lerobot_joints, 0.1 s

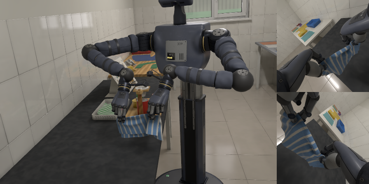R joints 87 44 -110 120 36 -65 70, 499 -134 192, 6 -16 -99, 93 36 0, 0, tips 16 45 122, 23 56 125, 6 56 125, -10 43 56, -22 42 51. L joints 63 32 -81 122 32 -85 86, 469 26 217, -1 -15 -99, -100 6 0, 0, tips 20 -47 121, 24 -60 126, 7 -55 125, -10 -43 56, -22 -42 51. Torso joints 805. Base. Camera 1459 570 706, -81 -50 -31, -50 86 -8
{"right_j1.pos": 86.7, "right_j2.pos": 43.7, "right_j3.pos": -109.6, "right_j4.pos": 120.5, "right_j5.pos": 36.1, "right_j6.pos": -64.9, "right_j7.pos": 70.4, "right_grip.pos": 0, "right_thumb_x.pos": 15.8, "right_thumb_y.pos": 44.5, "right_thumb_z.pos": 122.1, "right_index_x.pos": 22.9, "right_index_y.pos": 56.1, "right_index_z.pos": 125.1, "right_middle_x.pos": 6.0, "right_middle_y.pos": 55.6, "right_middle_z.pos": 124.7, "right_ring_x.pos": -10.1, "right_ring_y.pos": 42.7, "right_ring_z.pos": 55.9, "right_little_x.pos": -21.8, "right_little_y.pos": 41.9, "right_little_z.pos": 51.0, "left_j1.pos": 63.1, "left_j2.pos": 31.6, "left_j3.pos": -80.8, "left_j4.pos": 121.8, "left_j5.pos": 31.8, "left_j6.pos": -85.3, "left_j7.pos": 85.5, "left_grip.pos": 0, "left_thumb_x.pos": 19.6, "left_thumb_y.pos": -47.0, "left_thumb_z.pos": 120.7, "left_index_x.pos": 23.8, "left_index_y.pos": -59.6, "left_index_z.pos": 126.0, "left_middle_x.pos": 6.8, "left_middle_y.pos": -55.2, "left_middle_z.pos": 124.5, "left_ring_x.pos": -10.1, "left_ring_y.pos": -43.0, "left_ring_z.pos": 55.9, "left_little_x.pos": -21.9, "left_little_y.pos": -41.9, "left_little_z.pos": 51.0, "t1.pos": 805.3, "forward.pos": 0.0, "left.pos": 0.0, "turn_left.pos": 0.0}

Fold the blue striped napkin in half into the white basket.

{"right_j1.pos": 86.7, "right_j2.pos": 43.8, "right_j3.pos": -109.6, "right_j4.pos": 120.6, "right_j5.pos": 36.1, "right_j6.pos": -64.9, "right_j7.pos": 70.4, "right_grip.pos": 0, "right_thumb_x.pos": 18.9, "right_thumb_y.pos": 68.5, "right_thumb_z.pos": 109.7, "right_index_x.pos": 20.1, "right_index_y.pos": 40.5, "right_index_z.pos": 118.2, "right_middle_x.pos": 4.7, "right_middle_y.pos": 42.4, "right_middle_z.pos": 117.3, "right_ring_x.pos": -10.7, "right_ring_y.pos": 42.2, "right_ring_z.pos": 56.3, "right_little_x.pos": -21.1, "right_little_y.pos": 41.0, "right_little_z.pos": 51.7, "left_j1.pos": 63.1, "left_j2.pos": 31.6, "left_j3.pos": -80.8, "left_j4.pos": 121.9, "left_j5.pos": 31.7, "left_j6.pos": -85.3, "left_j7.pos": 85.6, "left_grip.pos": 0, "left_thumb_x.pos": 19.2, "left_thumb_y.pos": -68.0, "left_thumb_z.pos": 109.5, "left_index_x.pos": 20.3, "left_index_y.pos": -42.2, "left_index_z.pos": 118.6, "left_middle_x.pos": 5.4, "left_middle_y.pos": -43.3, "left_middle_z.pos": 117.4, "left_ring_x.pos": -10.2, "left_ring_y.pos": -43.3, "left_ring_z.pos": 55.7, "left_little_x.pos": -21.3, "left_little_y.pos": -41.2, "left_little_z.pos": 51.3, "t1.pos": 805.3, "forward.pos": 0.0, "left.pos": 0.0, "turn_left.pos": -6.7}
